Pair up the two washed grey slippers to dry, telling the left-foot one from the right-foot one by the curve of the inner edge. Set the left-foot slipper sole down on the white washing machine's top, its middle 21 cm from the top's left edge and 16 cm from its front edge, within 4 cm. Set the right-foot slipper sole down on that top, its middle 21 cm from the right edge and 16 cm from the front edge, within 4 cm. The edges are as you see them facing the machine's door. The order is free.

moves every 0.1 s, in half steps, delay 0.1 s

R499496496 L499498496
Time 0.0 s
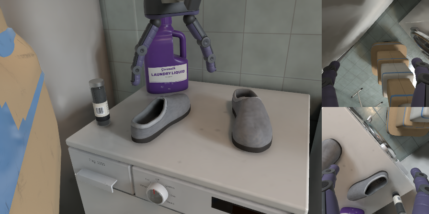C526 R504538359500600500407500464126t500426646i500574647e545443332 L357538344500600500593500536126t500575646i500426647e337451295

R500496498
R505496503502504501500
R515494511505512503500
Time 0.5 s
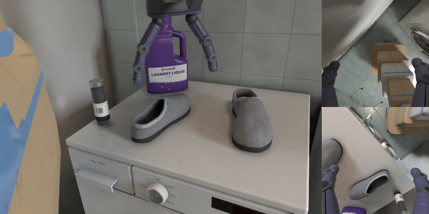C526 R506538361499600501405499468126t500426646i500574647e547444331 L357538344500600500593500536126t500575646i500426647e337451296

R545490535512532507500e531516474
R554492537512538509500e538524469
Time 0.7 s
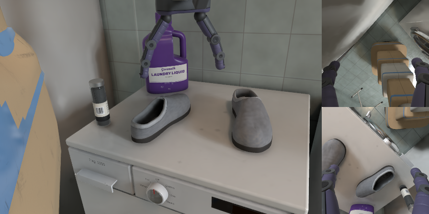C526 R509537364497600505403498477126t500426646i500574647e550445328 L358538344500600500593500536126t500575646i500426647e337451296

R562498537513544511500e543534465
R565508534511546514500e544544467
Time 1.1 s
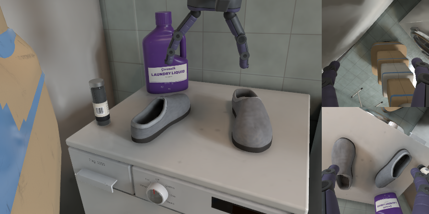C526 R522538373490598515401489507126t500426646i500574647e560453321 L358538344500600500593500536126t500575646i500426647e337451296

R546548522503548520500
R529560518499544521500e518588496
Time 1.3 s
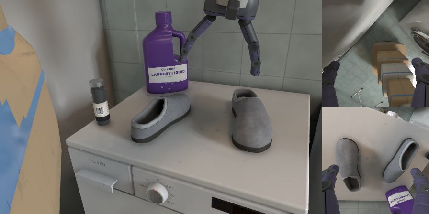C526 R528541376486597519405481524126t500426646i500574647e564460317 L358538344500600500593500536126t500575646i500426647e337451296

R508570517494538520500e510594508
R486578518492530518500e497598521
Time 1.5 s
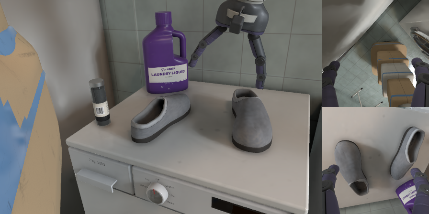C526 R531548379481596521412474540126t500426646i500574647e566468316 L358538344500600500593500536126t500575646i500426647e337451296

R463578519491524514500e482592537
R444574523490516511500e468584547
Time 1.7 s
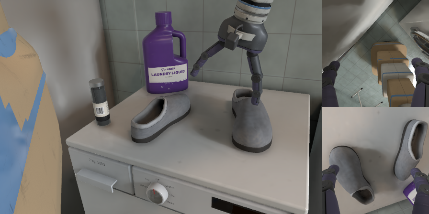C526 R530556381476595520419469551126t500426646i500574647e566478318 L358538344500600500593500536126t500575646i500426647e337451296

R429562531491508506500e453568562
R426548534492504500500e444550567
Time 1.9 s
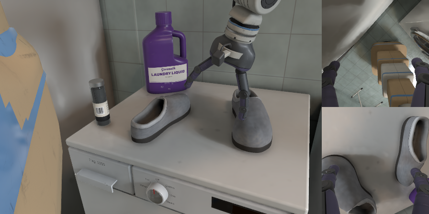C526 R524565384473595517424468557126t500426646i500574647e563487323 L358538344500600500593500536126t500575646i500426647e337451296

R423534539495500495500e436534570
R428518542500496490500e434516569
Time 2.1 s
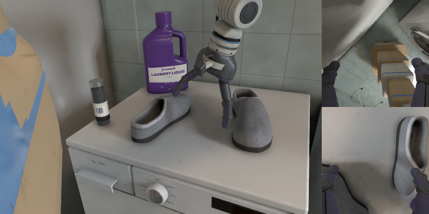C526 R516571388472595514426469559126t500426646i500574647e557493330 L358538344500600500593500536126t500575646i500426647e337451295

R435504546503494487500e430502568
R444490548504494483500e427488564
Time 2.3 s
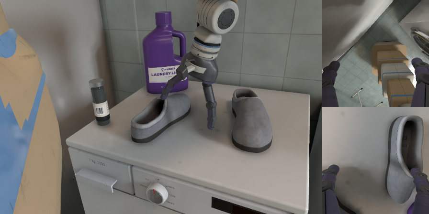C526 R509574392475596513424472559126t500426646i500574647e550495337 L357538344500600500593500536126t500575646i500426647e337451295

R454480550508494482500e431480557
R466470549510494481500e439474545
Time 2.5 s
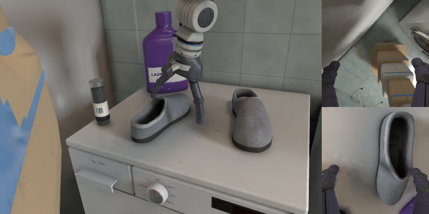C526 R503573398480597513421476556126t500426646i500574647e543494344 L357538344500600500593500536126t500575646i500426647e337451295

R476464545512494481500e445472538
R485462541512496481500e452468530
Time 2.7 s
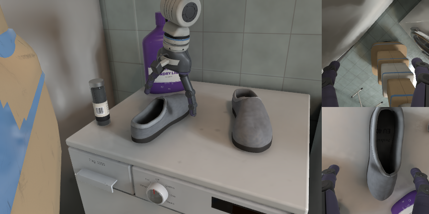C526 R499571404487598516418480554126t500426646i500574647e537491348 L357538344500600500593500536126t500575646i500426647e337451295

R489466533510498483500e456474525
R492470527507498488500e465482516
